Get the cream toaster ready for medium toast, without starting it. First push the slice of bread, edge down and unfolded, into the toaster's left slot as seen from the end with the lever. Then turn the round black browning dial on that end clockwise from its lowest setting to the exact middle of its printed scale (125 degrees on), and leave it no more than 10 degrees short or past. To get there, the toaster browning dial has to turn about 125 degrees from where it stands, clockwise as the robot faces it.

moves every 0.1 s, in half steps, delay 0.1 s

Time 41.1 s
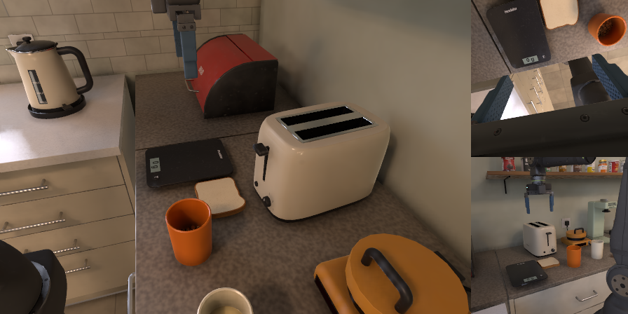C537 R479542375500600500528500404110

hold
R500504500500498500500
R501510498500492500500
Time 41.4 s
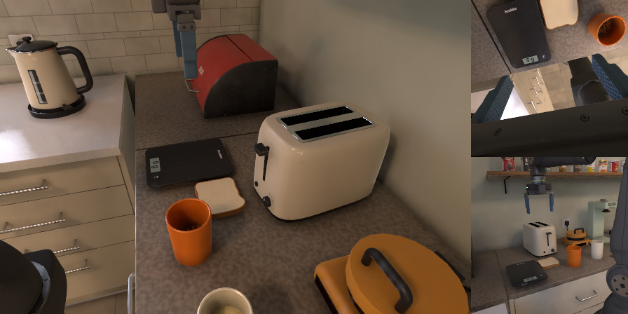C537 R479542375500600500528500404110

R504518498500486500500
R507528498500478500500
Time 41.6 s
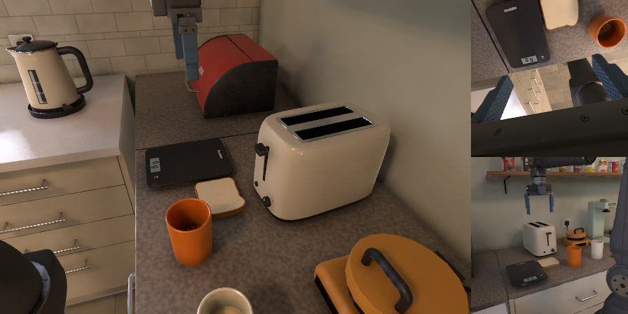C537 R479544375500600500532500405110

R508538496500472500500
R509544495500466500500
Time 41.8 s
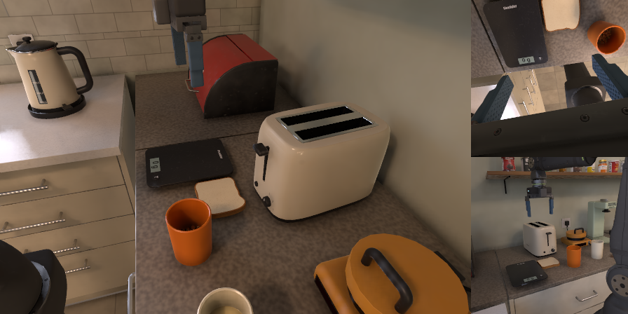C537 R480547374500600500540500408110

R511546493500462500500
R511548493500462500500
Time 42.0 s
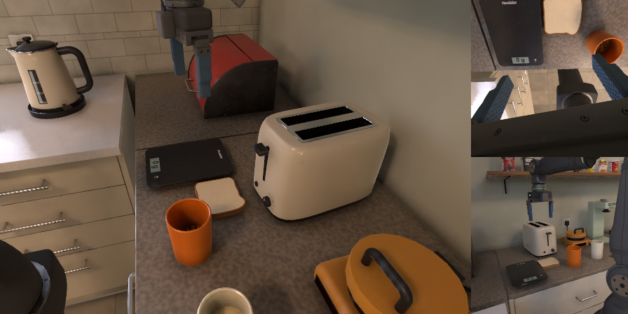C537 R481552374500600500552500415110

R511548493500462500500
R511550493500462500500
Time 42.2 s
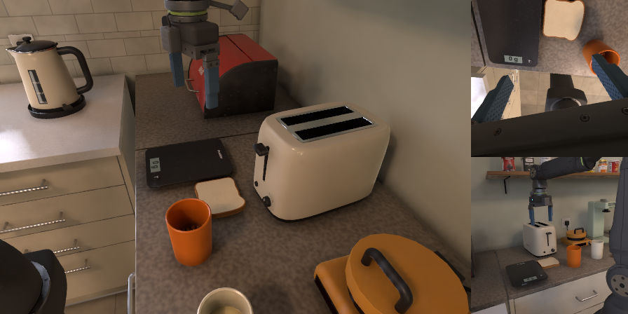C537 R482557373500600500564500423110

R509548495500462500500
R511550496500462500500
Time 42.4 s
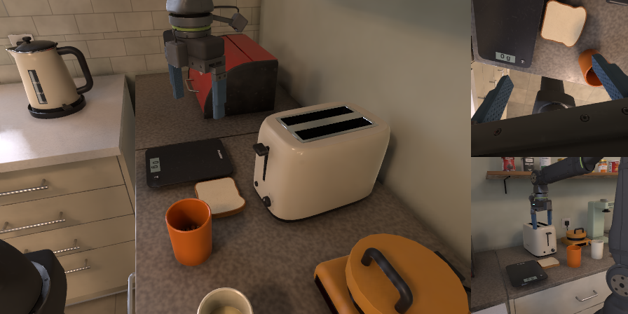C537 R483563372500600500574500433110

R511548496500462500500
R511548493500462500500
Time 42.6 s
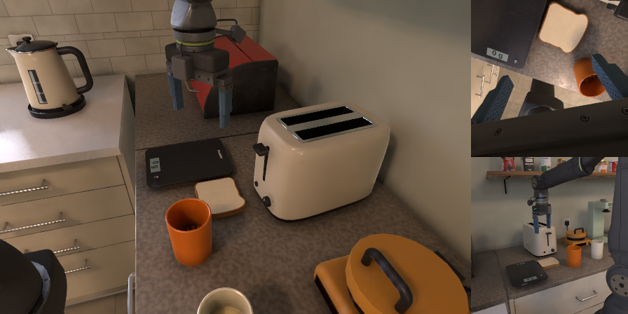C537 R484568372499600500583501444110

R511548493501462498500
R511548493501462498500
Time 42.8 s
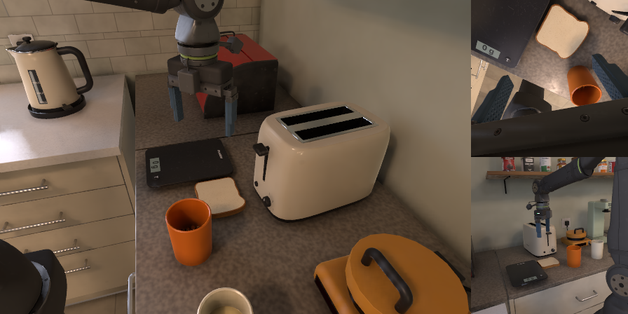C537 R485573371499600500590501456110

R509548495500462500500
R509548495498462499500
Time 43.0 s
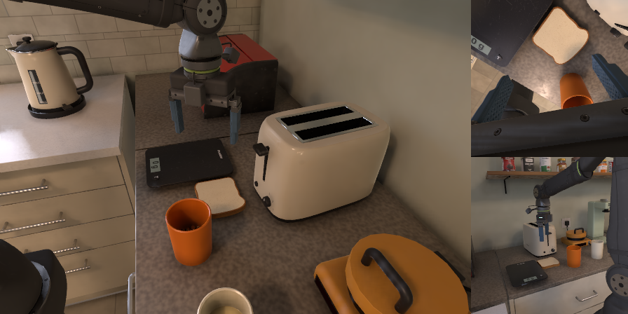C537 R486579370500600500595500470110

R511548493498462499500
R511550493500462500500
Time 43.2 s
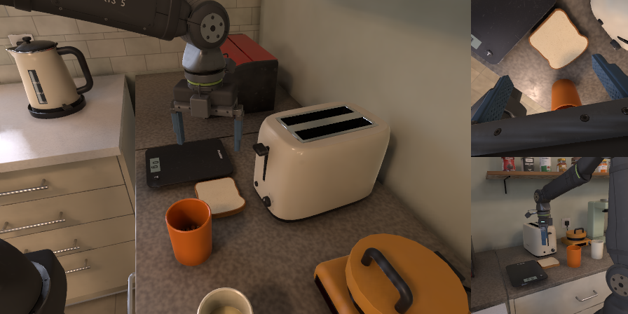C537 R487584370500600500599500484110

R512550494500464500500
R511548493500462500500
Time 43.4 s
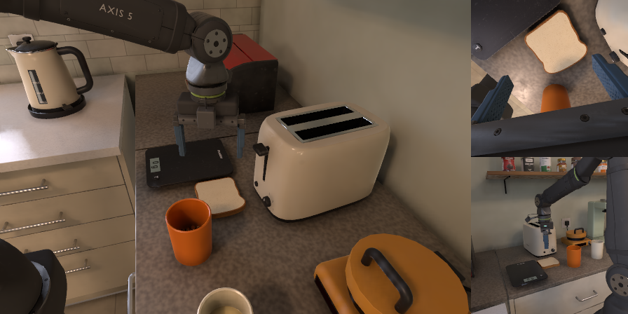C537 R489589369500600500600500498110

R509544495500464500500
R508538496501470498500
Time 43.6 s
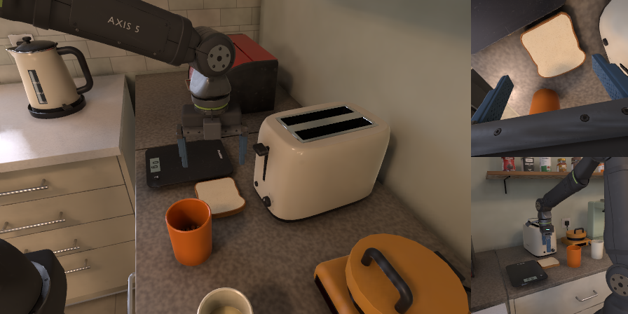C537 R490595368500600500599500513110

R505530497500478500500
R504522498500484500500
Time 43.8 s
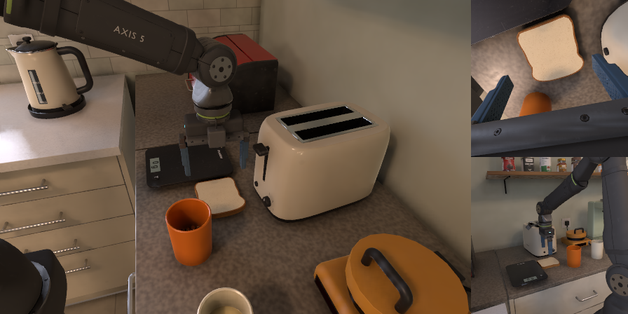C537 R491598368500600500597500523110

R503510500500492500500
R501504498
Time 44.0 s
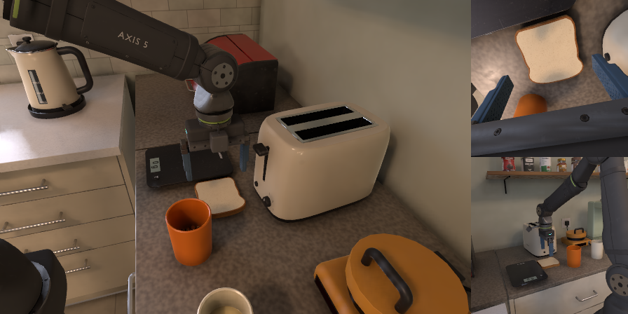C537 R491600368500600500596500528110

hold
R500500500
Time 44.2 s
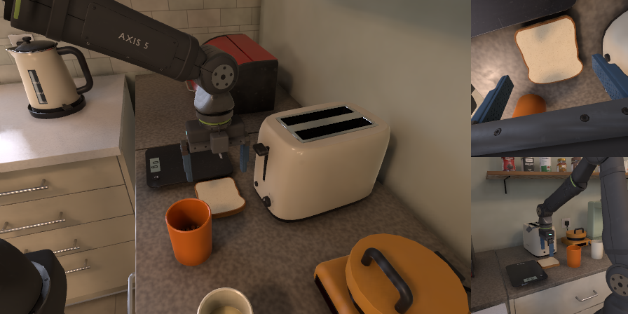C537 R491601368500600500596500528110

hold
R500508500
R500520500
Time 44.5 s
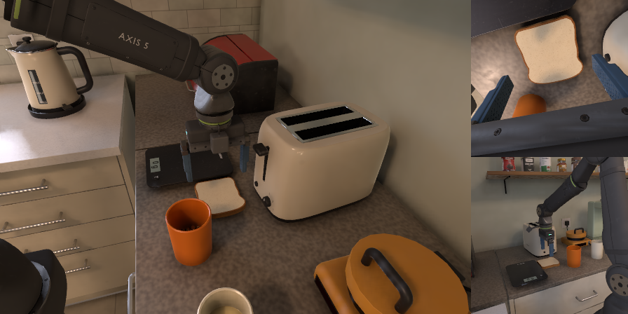C537 R491601368500600500596500528110

R500536500
R502552501
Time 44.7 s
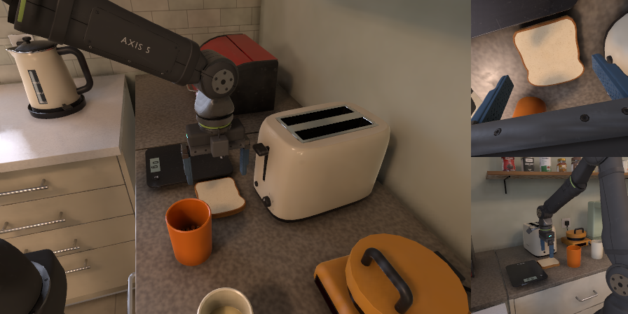C537 R491603368500600500596500528110

R502556501
R500552500
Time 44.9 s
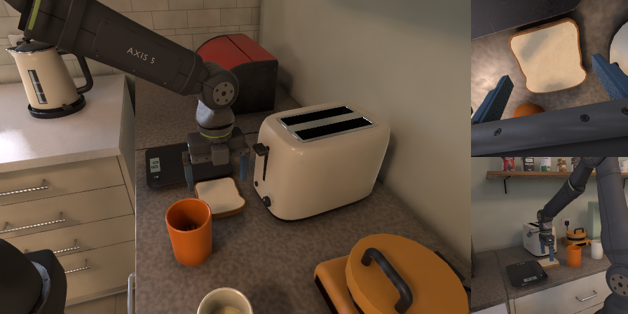C537 R491610368500600500596500528110

R500538500
R500526500
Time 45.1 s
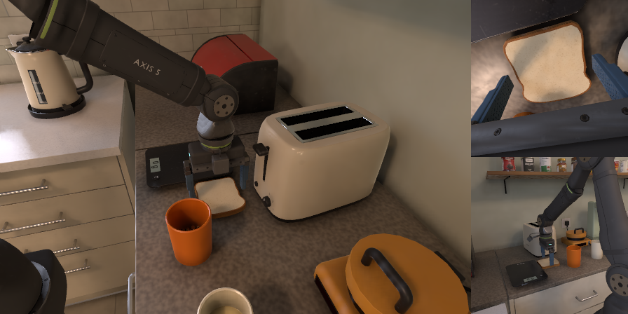C537 R491615368500600500596500528110

R498514499
hold
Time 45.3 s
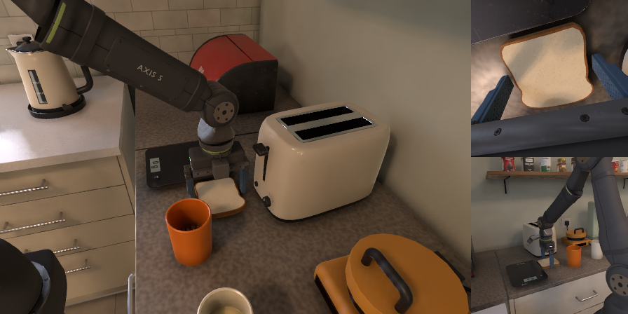C537 R491617368500600500596500528110

hold
R502500501500500500479
hold
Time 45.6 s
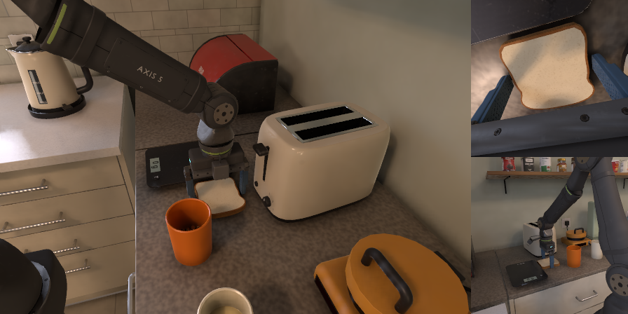C537 R491617368500600500596500528110

R500500500
hold
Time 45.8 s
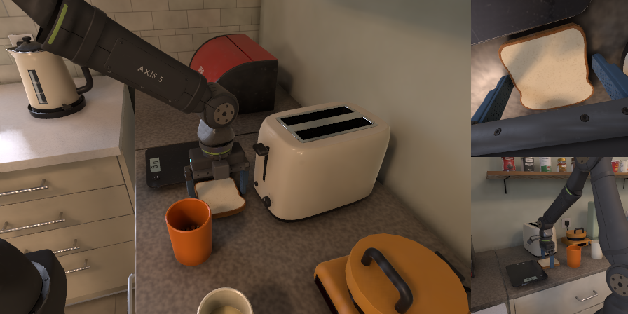C537 R491617368500600500596500528110

hold
hold
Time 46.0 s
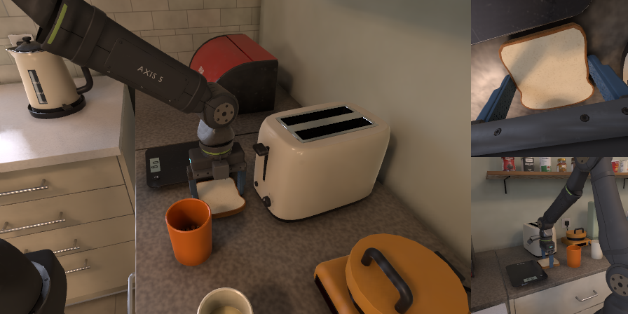C537 R491617368500600500596500528089

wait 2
R491500495
R479500491
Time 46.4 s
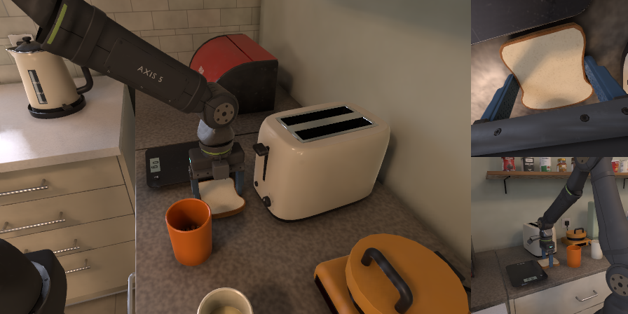C537 R491617368500600500596500528089

R461500484500502500500
R445500479500506500500
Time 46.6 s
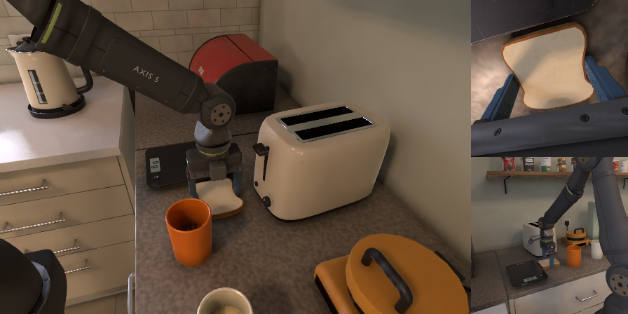C537 R489617367500600500596500528089

R427498472500508500500
R416500467500508500500
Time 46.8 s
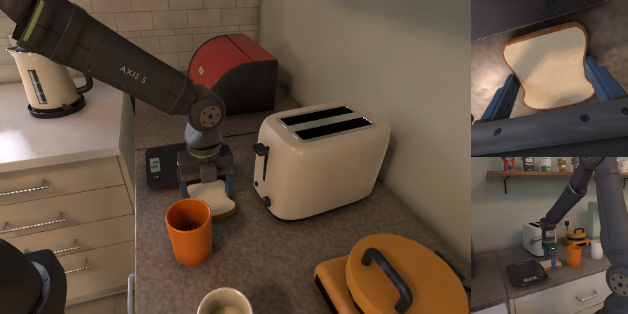C537 R484617365500600500597500526089

R416500467500510500500
R427500469500514500500
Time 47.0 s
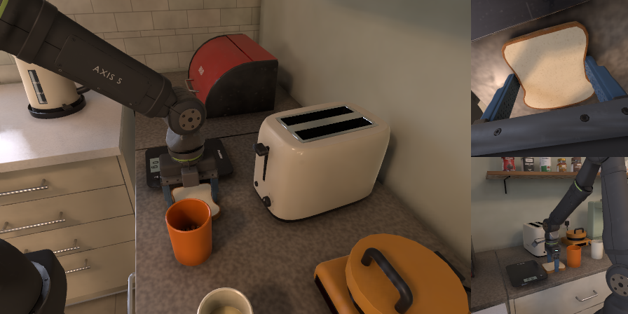C537 R474617361500600500597500523089

R437500472500522500500
R451500478499526502500
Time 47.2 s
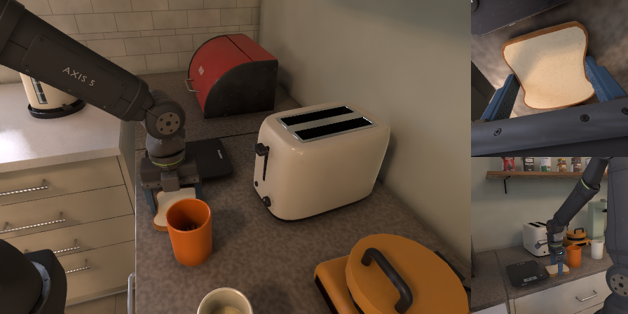C537 R466617358501600500598499518089

R465500482499530502500
R476500485502536501500
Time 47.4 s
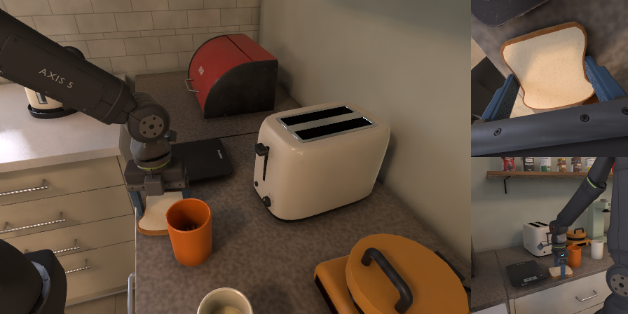C537 R461617356500600500600500508089

R482500488502538501500
R485500490500538500500
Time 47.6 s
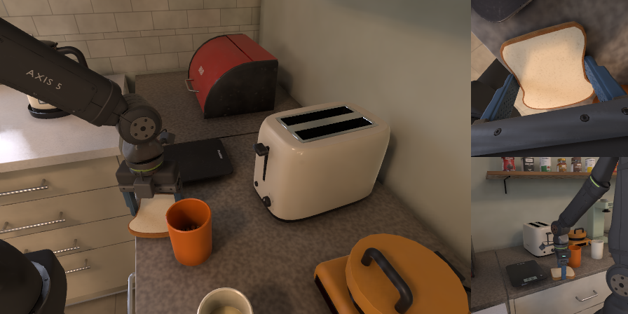C537 R458617354500600500600500495089

R486500491500538500500
R488500490500538500500
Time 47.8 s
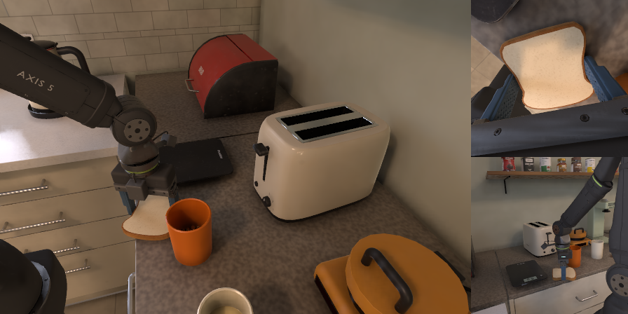C537 R456617353500600500598500481089

R492500491500538500500
R492500494500538500500
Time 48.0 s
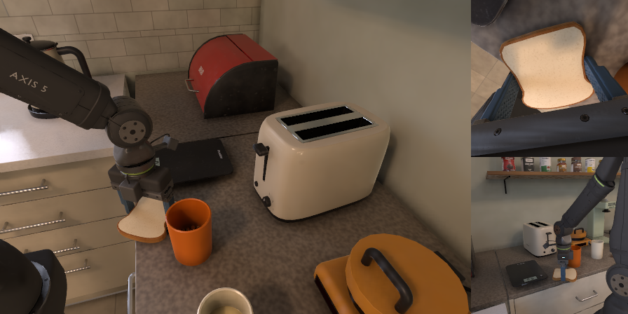C537 R455617352500600500594500467089

R492500494499536502500
R492500494499536502500
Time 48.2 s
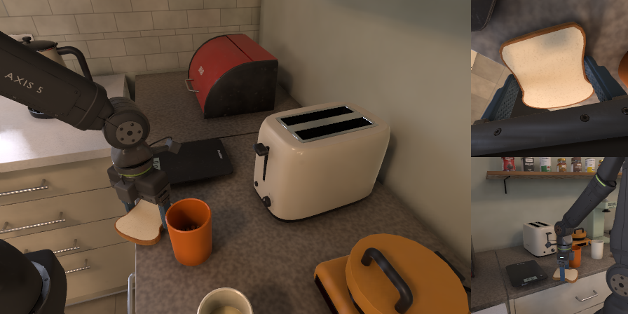C537 R454617351501600500589500454089

R497500495500532500500
R497500495500526500500
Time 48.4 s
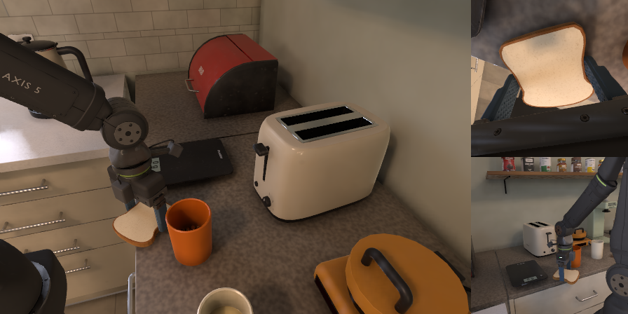C537 R453617350500600500582500442089

R497500497500518500500
R498500499500512500518
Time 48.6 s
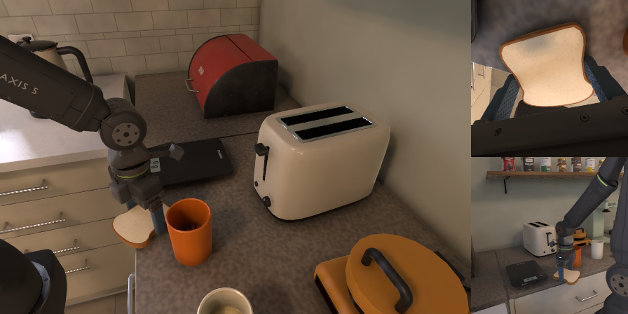C537 R453617350500600500575500434089

hold
hold
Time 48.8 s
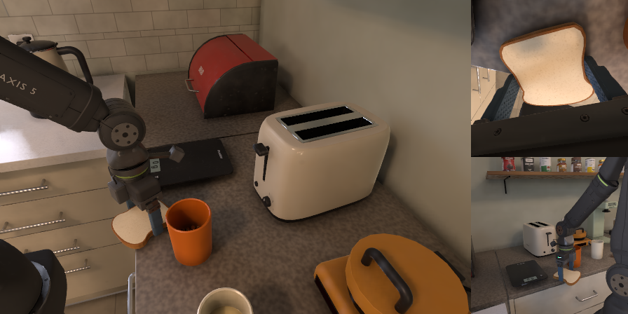C537 R453617350500600500572500431089

hold
hold
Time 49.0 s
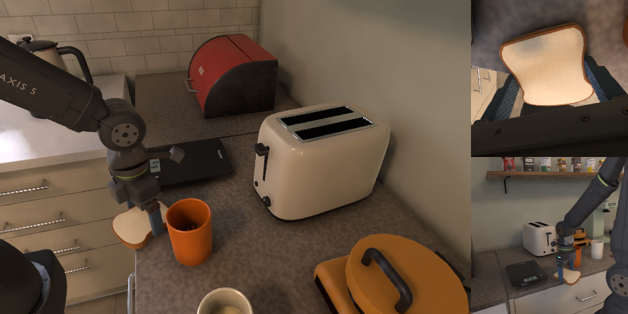C537 R453617350500600500572500430089

hold
hold
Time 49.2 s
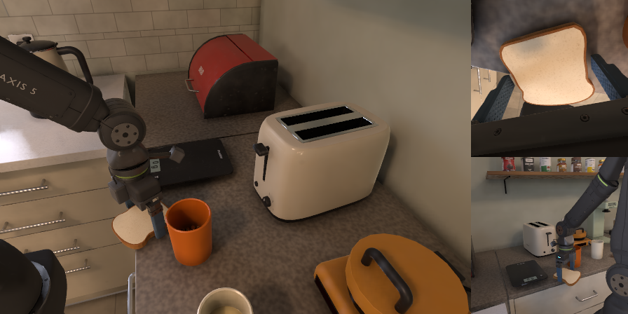C537 R453617350500600500572500430107

hold
R494494498498500493500
R490490497495500483500
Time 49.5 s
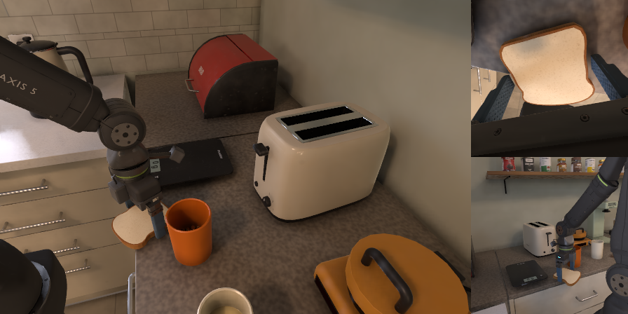C537 R453617350500600500572499430107

R482486493491500472500
R478486492488498467494
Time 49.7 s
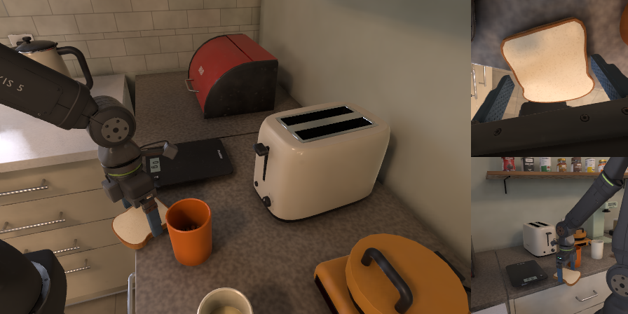C537 R451616349508600497571492430107

R475490490485496465500
R476498491485496465485
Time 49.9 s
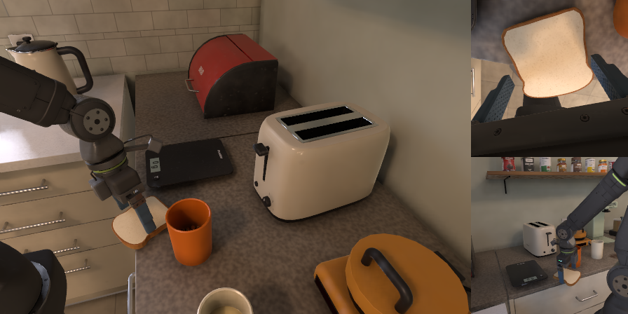C537 R449614348521597492570479432107

R484506495487496466500
R493512499485496465477
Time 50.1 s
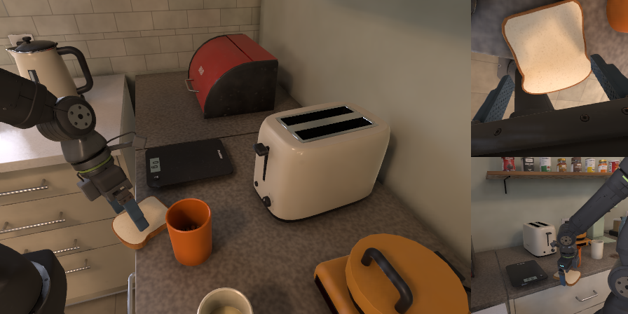C537 R446614347534593487568466435095

R499514502484494466500
R500514503484494466489
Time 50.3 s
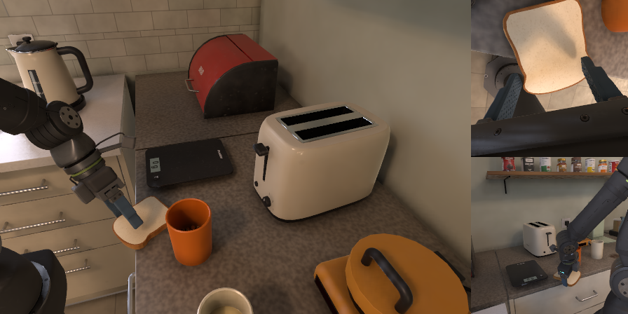C537 R446616347546587483564454438083

R503512500485494467500
R507508498482492468488
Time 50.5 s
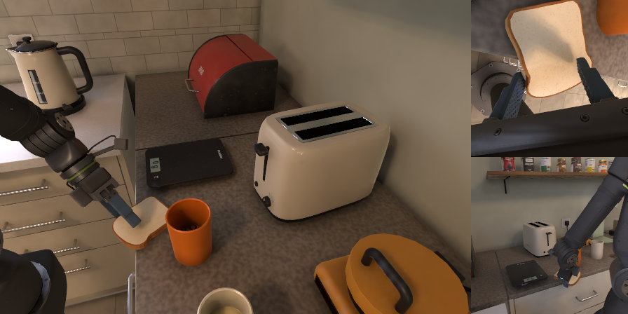C537 R446617348557579479559442443072

R507506495481492469500
R504504498483494470482
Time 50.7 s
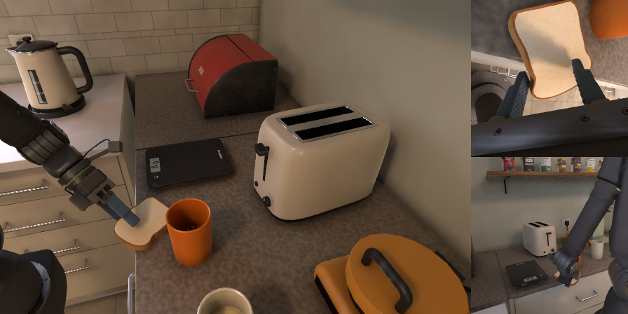C537 R447618347567570476553432449060

R500498500488494477500
R496490505493496487483
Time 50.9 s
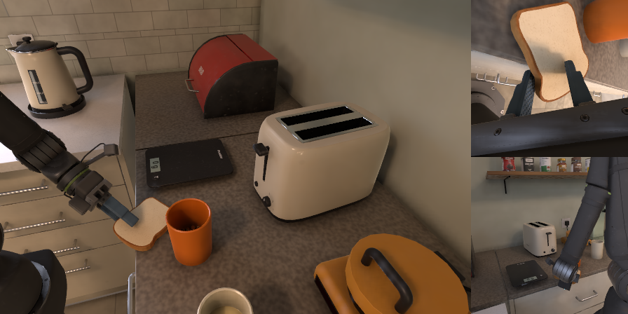C537 R447618347574561473547424455042

R493484505
R495484506500500500490
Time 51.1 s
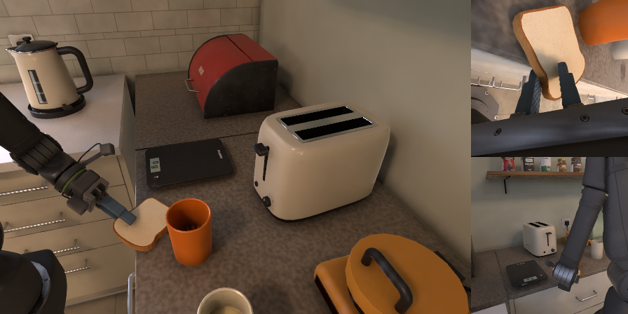C537 R446617348577558473544421457025

R496486505502502504500
R497490503503502505495
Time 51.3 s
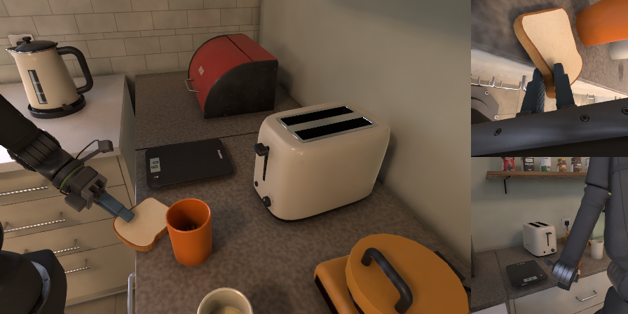C537 R446615348576559473545422457015

R499492502503502505500
R500494500502502504497
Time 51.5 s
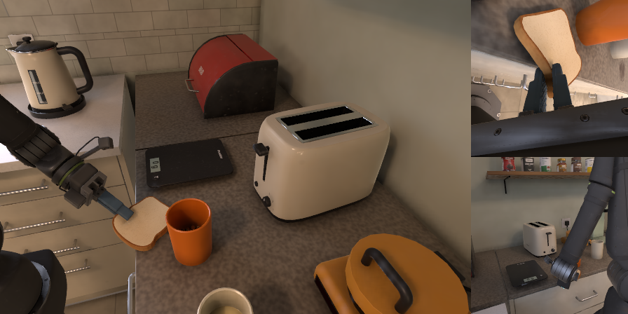C537 R446614348575560473546423455011

R500498500503500503500
R500500500502500501503
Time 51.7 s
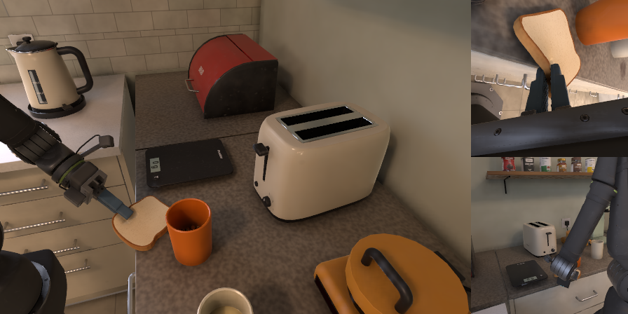C537 R446614348574562473547424454007

R500500500500500500500
hold
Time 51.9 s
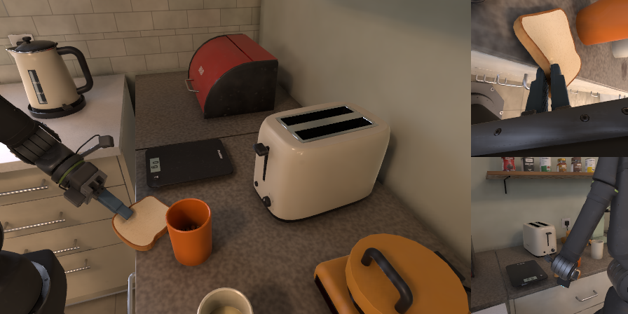C537 R446614348574562474547425454007

hold
hold
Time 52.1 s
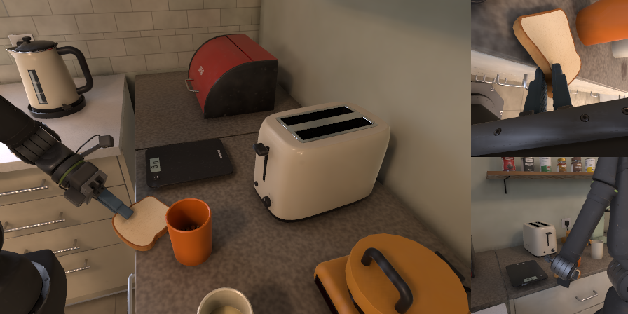C537 R446614348574562474547425454010

R500500500500500500497
hold
R500500500500500500509
hold
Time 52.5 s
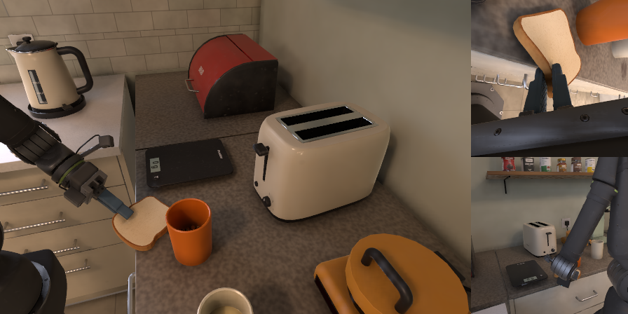C537 R446614348574562474547425454010

hold
hold
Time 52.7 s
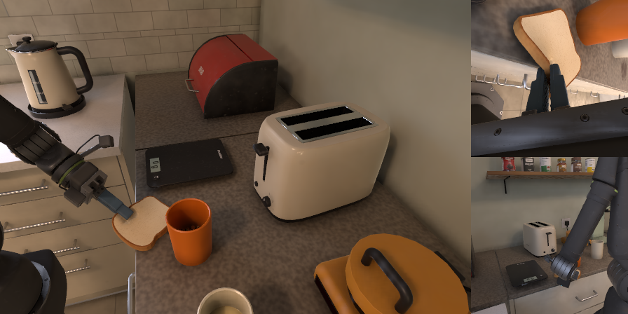C537 R446614348574562474547425454006

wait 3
R500500500500500500497
hold
hold
R500500500500500500508
hold
